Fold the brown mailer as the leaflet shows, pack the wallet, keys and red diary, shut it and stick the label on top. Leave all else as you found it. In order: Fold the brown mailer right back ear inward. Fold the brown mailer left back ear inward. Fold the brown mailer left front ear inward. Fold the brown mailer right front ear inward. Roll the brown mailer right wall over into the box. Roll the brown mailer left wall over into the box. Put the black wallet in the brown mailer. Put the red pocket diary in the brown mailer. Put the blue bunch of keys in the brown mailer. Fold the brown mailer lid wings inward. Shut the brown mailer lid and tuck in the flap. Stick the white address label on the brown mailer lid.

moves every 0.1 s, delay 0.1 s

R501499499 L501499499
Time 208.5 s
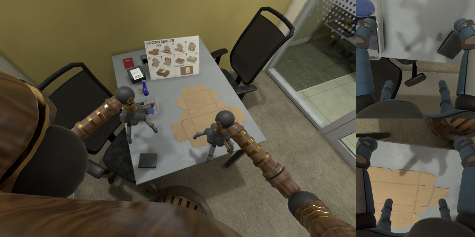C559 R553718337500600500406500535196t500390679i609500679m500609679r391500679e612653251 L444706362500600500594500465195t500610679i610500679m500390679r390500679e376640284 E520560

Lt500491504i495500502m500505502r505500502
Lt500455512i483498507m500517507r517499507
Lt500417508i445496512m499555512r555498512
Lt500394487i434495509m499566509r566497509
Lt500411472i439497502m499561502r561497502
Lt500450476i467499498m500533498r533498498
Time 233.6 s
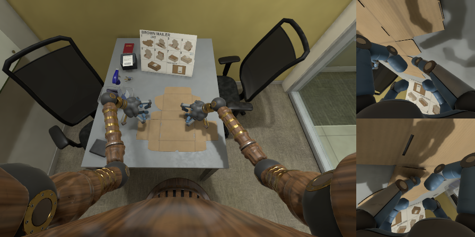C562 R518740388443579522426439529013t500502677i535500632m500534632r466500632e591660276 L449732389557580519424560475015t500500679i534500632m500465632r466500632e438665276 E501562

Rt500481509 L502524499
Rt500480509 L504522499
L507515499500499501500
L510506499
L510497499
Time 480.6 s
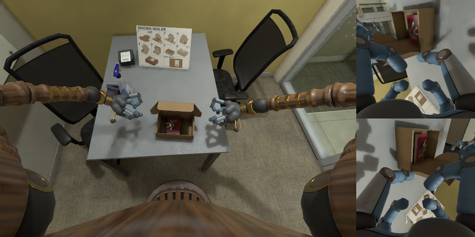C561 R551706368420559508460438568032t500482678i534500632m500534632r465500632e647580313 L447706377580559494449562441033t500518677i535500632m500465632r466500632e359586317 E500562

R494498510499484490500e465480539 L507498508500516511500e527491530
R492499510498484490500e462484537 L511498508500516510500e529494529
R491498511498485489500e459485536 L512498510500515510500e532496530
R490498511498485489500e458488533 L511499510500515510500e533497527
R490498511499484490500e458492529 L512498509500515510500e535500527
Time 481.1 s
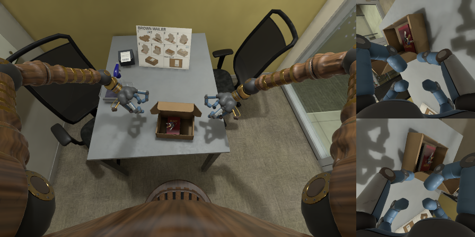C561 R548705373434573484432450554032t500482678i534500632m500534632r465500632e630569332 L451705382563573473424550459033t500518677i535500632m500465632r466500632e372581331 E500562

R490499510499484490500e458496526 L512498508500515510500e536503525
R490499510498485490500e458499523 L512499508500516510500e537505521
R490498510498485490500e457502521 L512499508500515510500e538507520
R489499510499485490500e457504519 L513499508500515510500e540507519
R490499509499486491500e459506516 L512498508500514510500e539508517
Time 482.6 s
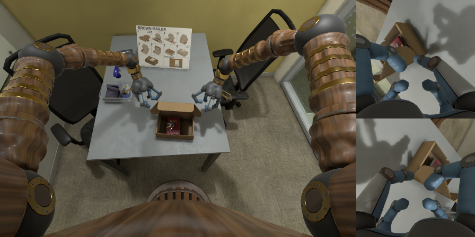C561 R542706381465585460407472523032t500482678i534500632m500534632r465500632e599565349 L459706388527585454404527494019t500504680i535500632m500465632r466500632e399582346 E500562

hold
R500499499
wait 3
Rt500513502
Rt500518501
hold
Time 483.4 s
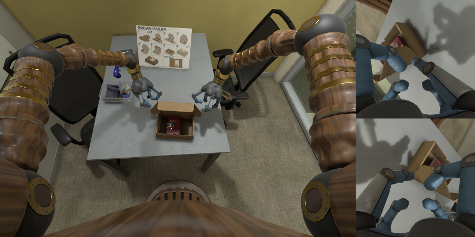C561 R541706381465585460407472523030t500485679i534500632m500534632r465500632e599565349 L458705388527585454404527494015t500500679i535500632m500465632r466500632e399582346 E500562

hold
hold
hold
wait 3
R488499496e496510501 L512499494
R476499494e497515500 L523499489
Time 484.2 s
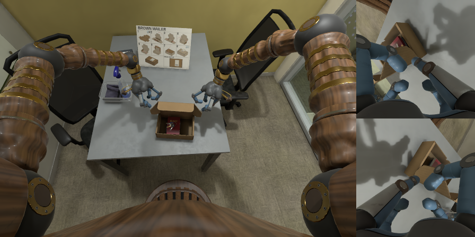C561 R541706381465585460407472523015t500500679i534500632m500534632r465500632e599565349 L458705388527585454404527494015t500500679i535500632m500465632r466500632e399582347 E500562

R475500491e499516499 L525500486
R480501489e501514498 L520501486
R483502485502500500500e505512497 L515502483502500499500
R487504482504500500500e507508497 L511504480504500499500
R491508478507500500500e512504495 L506508477507500499500
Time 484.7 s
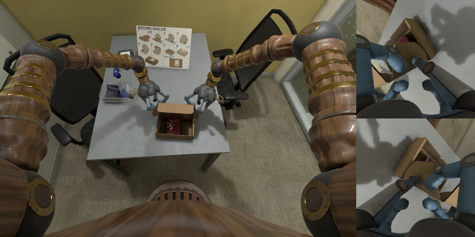C561 R530706376466585460406473522016t500499679i534500632m500534632r465500632e600569348 L469706381527585455404527495017t500502680i535500632m500465632r466500632e400580347 E500562

R494511476510500500500e514502494 L502511476509500499500e480499491
R496514477511500499500e512502495 L500514476511500499500t500498498e478505488
R497516479511500499500t500503499e506503497 L501516478511500499500t500497498e481506489
R497519482511500500500t500503498e501504499 L501518481511500498500t500496498e485509490
R497519485511500500500e497504501 L501519485511500499500t500495497e488512490
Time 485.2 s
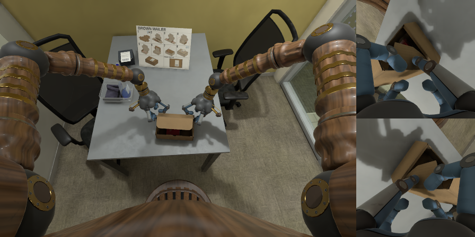C561 R528713366468591475406471517016t500498680i534500632m500534632r465500632e607568346 L470713371528591470404529500018t500503680i535500632m500465632r466500632e390578343 E500562

R499515488509500500500e495504502 L500517491509500502500e496510495
R501510492506500500500t500503498e496504501 L499514496507501504500e504507501
R505505496e503505498 L499510500505501505500t500497498e508506503
R508500499501500500500t500503499e511507495 L499508502503501505500t500497499e508507502
R511496501e519509490 L499507501t500497499e504512499
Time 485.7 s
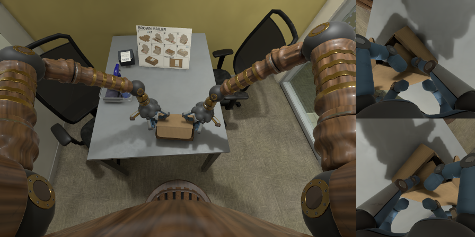C561 R528720362468594488406469513014t500500678i534500632m500534632r465500632e606568347 L469721368524596484403525505014t500499677i535500632m500465632r466500632e387581341 E500562

R512494502t500500501e523510488 L500506500e500514496
R508495501t500498501e515509491 L500505499t500502501m500501501e500511497
Re506506496 L500505499t500504502
R500500500 Lt500505503
hold
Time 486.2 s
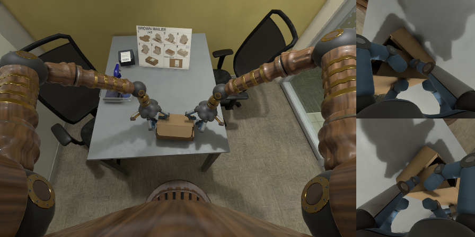C561 R532718363468594488406469513014t500501678i534500632m500534632r465500632e613571343 L468723369522596485403523505011t500495676i535500632m500465632r466500632e387584341 E500562

Lt500506504m500502500
Lt500508505
R501496495502500500500
R503490487504500500500 Lt500506503
R504485480505500500500e496471505 Lt500508504m501501499
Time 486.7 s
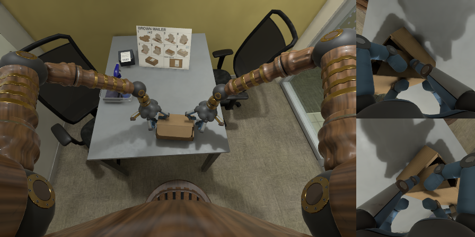C561 R532718362468594489406469513014t500500679i534500632m500534632r465500632e613569343 L468723369522596485403523505009t500494676i535500632m500466632r466500632e386584341 E500562

R503484477505500500500e503479500
R502488476504500500500e523501488 Lt500510505
R501493481503500500500e548532470 Lt500511505
R502493489503500501500e555547459 Lt500512506
R502492494503500501500e538535467 Lt500514507
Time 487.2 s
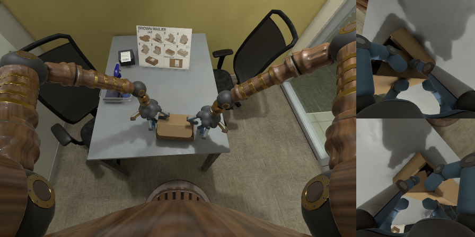C561 R534712352468595496406468510014t500500679i534500632m500534632r465500632e623566338 L469723369522596485403523505010t500495676i535500632m500466632r466500632e387584341 E500562

R501493493503500500500e522521478 Lt500512506
R499494491502500500500e517516482 Lt500512506
R499494491502500500500e516518481 Lt500510506m501500501
R499494491503500500500e516520479 Lt500511506
R501494490503500500500e514518480 Lt500512507
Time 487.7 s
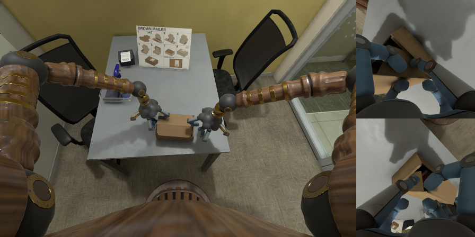C561 R534708349467594501406467508014t500500679i534500632m500534632r465500632e638580324 L468723369522596485403523505011t500497676i535500632m500466632r466500632e387584341 E500562

R500494490503500500500e513519479 Lt500513507m501500500
R493494488505500500500e514537468
R485493486508500500500e511553458 Lt500516508
R480492485510500501500e505556456
R475493488511501501500e495556460 Lt500517508
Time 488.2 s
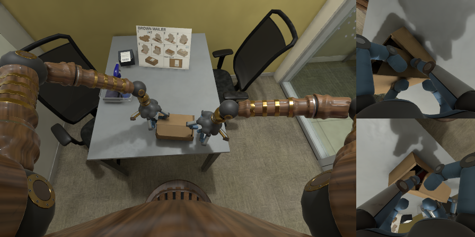C561 R531704343467594509406466505014t500500679i534500632m500534632r465500632e645597307 L468723369522596485403523505011t500497677i535500632m500466632r466500632e386584341 E500562

R467497491512501501500e483560465 Lt500517508
R460500494513500500500e474559471 Lm500499500
R458501495514500500500e469555473
R464501495512500501500e471545475 Lt500517508
R480500496e483525485
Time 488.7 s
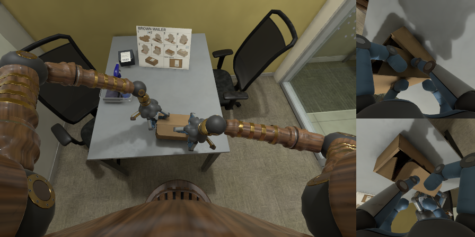C561 R513703340466589530406465497014t500500679i534500632m500534632r465500632e636628289 L468723369522596485403523505012t500498677i535500632m501466632r466500632e387584341 E500562

R494500498502500500500 Lm499500500
hold
R501500499
hold
R500500499
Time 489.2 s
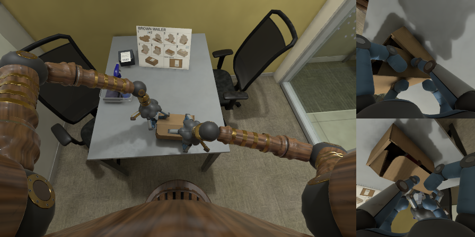C561 R508703340465587535407465496014t500500679i534500632m500534632r465500632e632634285 L468723369522596485403523505013t500498677i535500632m500465632r466500632e387584341 E500562

R500508505e495510490
R500518512e488521477
R501521515495500500500e483523480
R501517514490500501500e482518490 Lt500516508
R501515512487500501500t500498501e481516496
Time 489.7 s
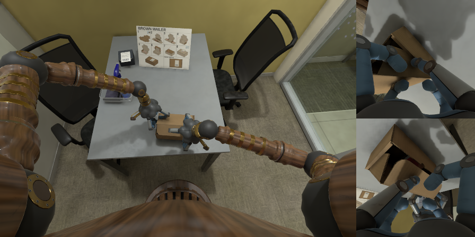C561 R509709344465588532407465496013t500501678i534500632m500534632r465500632e627641279 L468723369522596485403523505013t500498677i535500632m500465632r466500632e387584341 E500562

R501515510487501501500e482511503
R500514506490501501500e488506507
R500514502494500500500t500497502
R500514499496500500500
R500514496497500500500t500497502r501500501 Lt500516508
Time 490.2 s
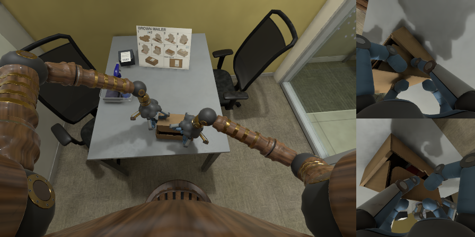C561 R509717348464592514407463504013t500501678i534500632m500534632r465500631e621645279 L468723369522596485403523506013t500498677i535500632m500465632r466500632e387584341 E500562

R499511491497500500500t500497501 Lt500515508
R499508486495500501500t500496501r500499502
R499507485494500501500t500498501 Lt500516508
R499509486495500500500t500501500 Lt500518508
R499514489496500500500t500503499r501499501
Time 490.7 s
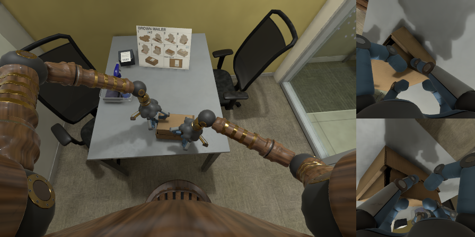C561 R509722343463593507408462507018t500497680i534500632m500534632r465500632e620646279 L468723369522596485403523506012t500497677i535500632m500465632r466500632e387584341 E500562

R499519493
R500520496 Lt500515508
R500518497 Lt500516508
R500515498r501500499 Lt500514508
R500512498 Lt500516508
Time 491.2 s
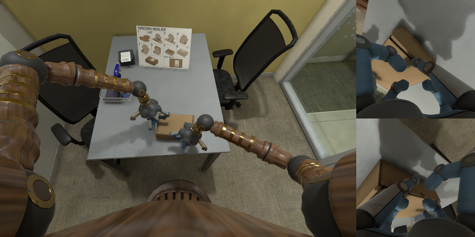C561 R508731339463593504408463508015t500500679i534500632m500534632r465500633e618648277 L468723369522596485403523506012t500498677i535500632m500465632r466500632e387584341 E500562

R500508498
Rr501498502 Lt500517508
hold
Rr501497503
R499505497r501496503 L499506499t500518508
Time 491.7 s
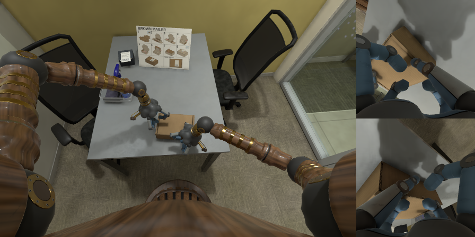C561 R508733340463593506408463508015t500500679i534500632m500534632r466502630e618648277 L468723370522596485403523505012t500497677i535500632m500465632r466500632e387584342 E500562

R500493494 L495494499t500519509
R504477491r502496503 L488480500
R515465491r501499501 L479472501t500505502
R528460491r499501499 L472470501t500489495
R535460491r499502499 L468472500t500487494
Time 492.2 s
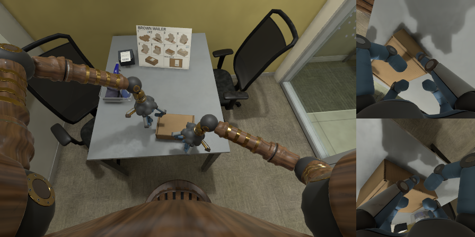C561 R513722335463593504408463508015t500500679i534500632m500534632r467498633e623645274 L462714369522596485403523505027t500513684i535500632m500465632r466500632e382577339 E500562

R537462492 L467475501t500490495
R525474495 L478484501
R511490498 Lt500498499
L499501500
R500500500
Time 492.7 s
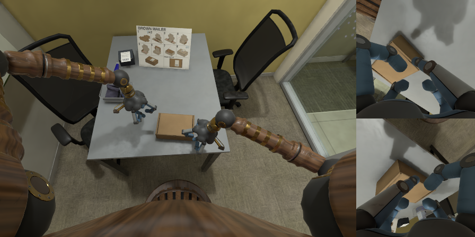C561 R525709333463593504408463508015t500500679i534500632m500534632r466500633e636636271 L451705370522596485403523505015t500500679i535500632m500465632r466500632e372569335 E500562

hold
R500499498 L500499498
hold
R501499499 L500499498
hold
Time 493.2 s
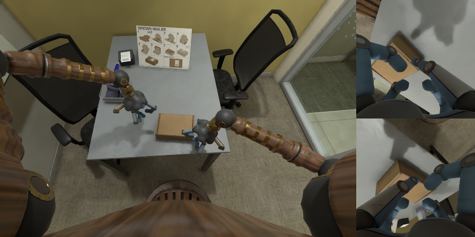C561 R525709333463593503408463508015t500500679i534500632m500534632r466500633e636636271 L451705370522596485403523505015t500500679i535500632m500465632r466500632e372569334 E500562

hold
hold
Lt500511505i502500510m500498510r497500510
Lt500538512i518500533m500482533r482500533
Lt500576509i549500545m500451545r451500545
Lt500587498i561500534m500439534r439500534
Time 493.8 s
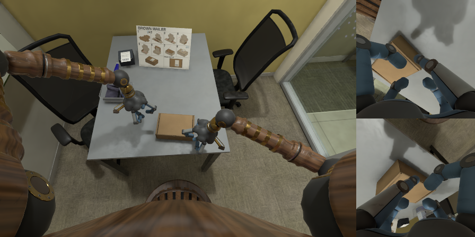C561 R525709333463593503408463508015t500500679i534500632m500534632r466500633e636636271 L451705370522596485403523505034t500515685i539500647m500461647r461500647e372569334 E500562

Lt500567489i554500513m500446513r446500513
hold
Lt500514494i513500498m500487498r487500498
Lt500506498
Lt500503499
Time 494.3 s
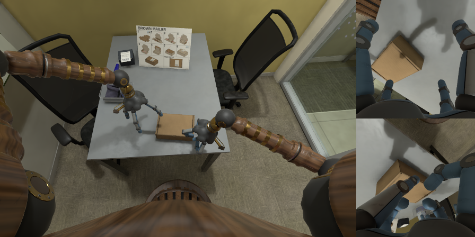C561 R525709333463593503408463508015t500500679i534500632m500534632r466500633e636636271 L451705370522596485403523505195t500608680i608500680m500392680r392500680e372569334 E500562

Lt500493500i497500500m500504500r504500500
Lt500473507i481500505m500519505r519500505
Lt500470507i481500505m500519505r519500505
Lt500470505i481500504m500519504r519500504
Lt500470502i481500503m500519503r519500503
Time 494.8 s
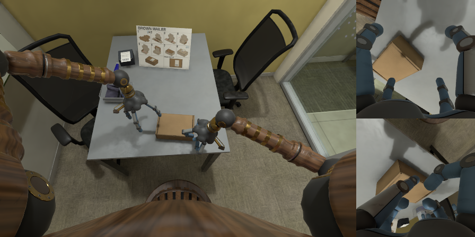C561 R525709333463593503408463508015t500500679i534500632m500534632r466500633e636636271 L451705370522596485403523505163t500587685i595500683m500405683r405500683e372569334 E500562

Lt500470500i481500502m500519502r519500502
Lt500470497i481500501m501519501r519500501
Lt500477496i481500500m501519500r519500500
Lt500482494i481500499m500519499r519500499
Lt500489495i481500498m500519498r519500498
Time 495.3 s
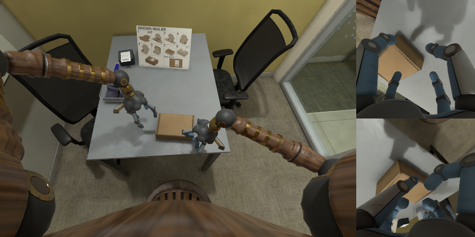C561 R525709333463593503408463508015t500500679i534500632m500534632r466500633e636636271 L451705370522596485403523505087t500541684i567500686m500434686r434500686e372569334 E500562

Lt500494496i481500497m500519497r519500497
Li481500496m500518496r518500496
Li483500495m500518495r518500495
Li487500496m500513496r513500496
Li492500498
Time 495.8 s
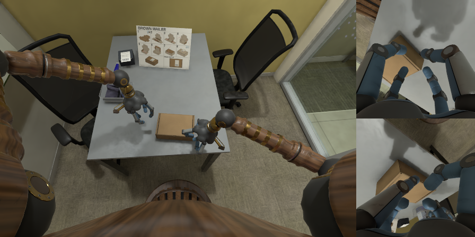C561 R525709333463593503408463508015t500500679i534500632m500534632r466500633e636636271 L451705370522596485403523505047t500529679i538500681m500463681r463500681e372569334 E500562

hold
L500500500
hold
hold
hold
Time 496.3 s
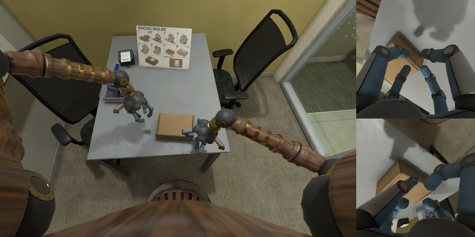C561 R525709333463593503408463508015t500500679i534500632m500534632r466500633e636636271 L451706370522596485403523505040t500530679i530500679m500470679r470500679e372569334 E500562

B501500499
B507503496
B517506490
B527509485
B535512481
B540514478
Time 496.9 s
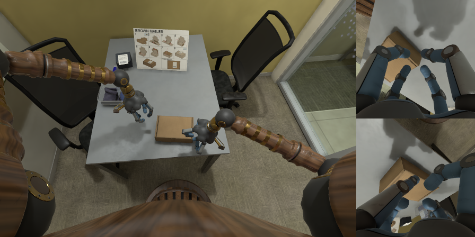C561 R525709335463593504408463508015t500500679i534500632m500534632r466500633e636636273 L451705372521597485403522505040t500530679i530500679m500470679r470500679e372569337 E500562

B542514476
B542514476
L501497496 B539513478
B533511481
B525508485
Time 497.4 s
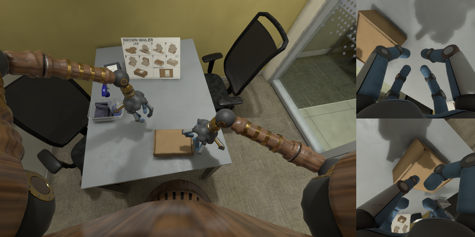C561 R525709333463593503408463509015t500500679i534500632m500534632r466500633e637636270 L451706370522596484403523505040t500530679i530500679m500470679r470500679e372569334 E500562

B516505490
hold
hold
hold
hold
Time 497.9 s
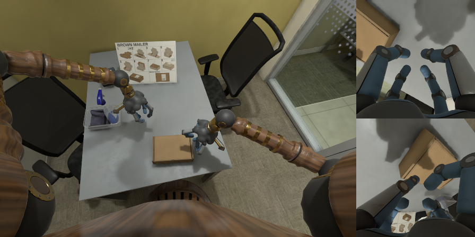C561 R525709332463593503408463508015t500500679i534500632m500534632r466500633e637636269 L451706369522596484403523505040t500530679i530500679m500470679r470500679e372568333 E500562

hold
hold
hold
hold
hold
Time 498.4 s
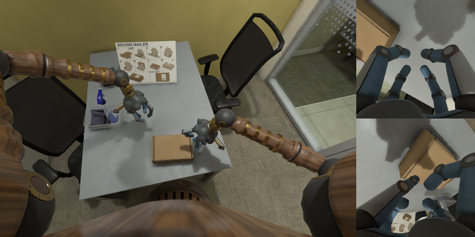C561 R525709333463593503408463509015t500500679i534500632m500534632r466500633e636636270 L451706370522596484403523505040t500530679i530500679m500470679r470500679e372569334 E500562

hold
L495499509501506505500
L490499520503512510500
L489498525503514512500e521501515
L489498524503514512500e520506513
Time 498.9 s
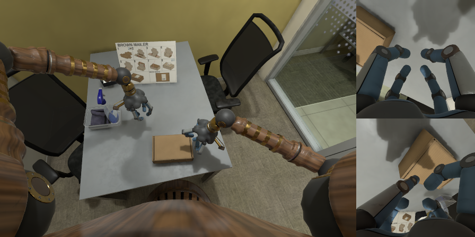C561 R525709333463593503408463508015t500500679i534500632m500534632r466500633e637636271 L449706375514598485402516514040t500530679i530500679m500470679r470500679e377567338 E500562

L488499522503514512500e521504513
L488498522504514512500e519508511
L488498522504514512500e521506512
L487499523503514512500e525501514
L488499523503515513500e522507511
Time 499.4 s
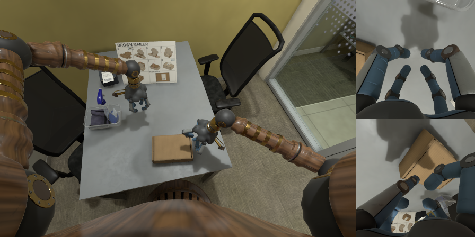C561 R525709333463593503408463508015t500500679i534500632m500534632r466500633e636636270 L441705388489599490409493540040t500530679i530500679m500470679r470500679e386569343 E500562

L488499522504514513500e518510508
L488499522504514512500e517509507
L488498523504514512500e515511505
L487499522504514512500e515514505
L487500521504514512500e511516502
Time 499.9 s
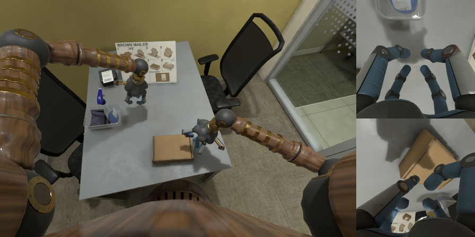C561 R525709333463593503408463508015t500500679i534500632m500534632r466500633e636636270 L433705401466594502426472561040t500530679i530500679m500470679r470500679e395573347 E500562

L488500521504515512500e514512504
L487500522504514512500e513512503
L487499522503514512500e512514502
L487500521503514512500e508517499
L486500521504515512500e507517499
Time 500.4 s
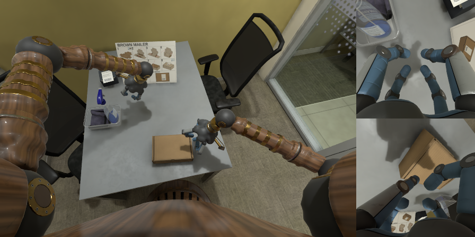C561 R525709333463593503408463508015t500500679i534500632m500534632r466500633e636636270 L426704415449584519453455576040t500530679i530500679m500470679r470500679e400579349 E500562

L486501521504515512500e510512501
L483503521504514512500
L479506520504514512500
L473510519504515511500e499518495
L468513518504515511500e493523491
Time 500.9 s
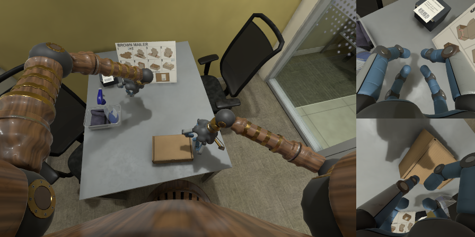C561 R525710333463593503408463508015t500500679i534500632m500534632r466500633e636636270 L416706428439569538486443581040t500530679i530500679m500470679r470500679e405584349 E500562

L464517515503514511500
L463518514503513510500
L462519514504513510500
L465518512503512509500
L478511506502508506500
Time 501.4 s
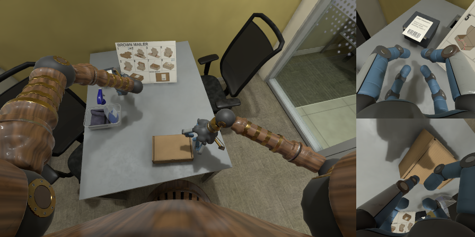C561 R525709333463593503408463508015t500500679i534500632m500534632r466500633e636636270 L398713439439554557518439577040t500530679i530500679m500470679r470500679e403594345 E500562

hold
hold
hold
L490505504
L480510509
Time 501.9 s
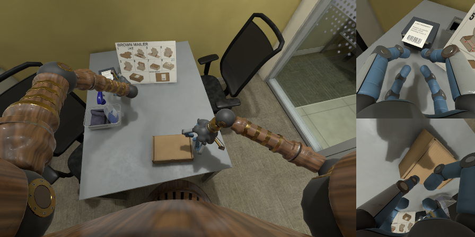C561 R525709333463593503408463508015t500500679i534500632m500534632r466500633e636636270 L392716441440550563527439574040t500530679i530500679m500470679r470500679e402597344 E500562

L477512511
L478511510
L479510510
L481509510500500499500e508525490
L486506511e511524491
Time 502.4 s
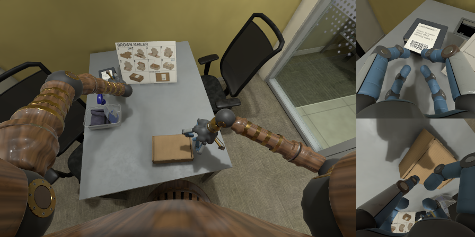C561 R525709333463593503408463508015t500500679i534500632m500534632r466500633e636636270 L381722447440550562527439574040t500530679i530500679m500470679r470500679e405605341 E500562

L490502510
L495500511500500500500
L496500510
L499499505
L499498500
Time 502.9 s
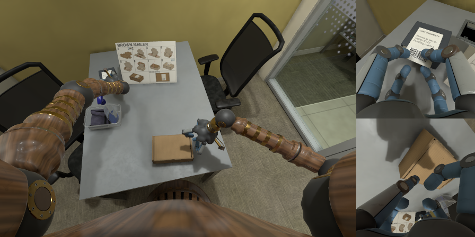C561 R525709333463593503408463508015t500500679i534500632m500534632r466500633e636636270 L376725454440551562526439575040t500530679i530500679m500470679r470500679e412614338 E500562

hold
hold
hold
hold
L501498498
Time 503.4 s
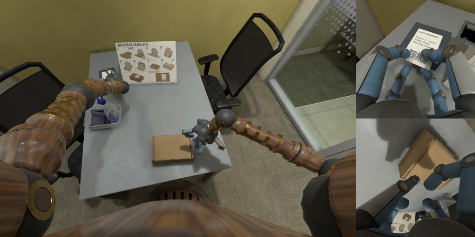C561 R525709333463593503408463508015t500500679i534500632m500534632r466500633e636636270 L376725455440550562526439575040t500530679i530500679m500470679r470500679e412614338 E500562

L501497498
hold
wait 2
Lt500495500i495500500m500505500r505500500
hold
L500498499t500495500i494500500m500505500r505500500
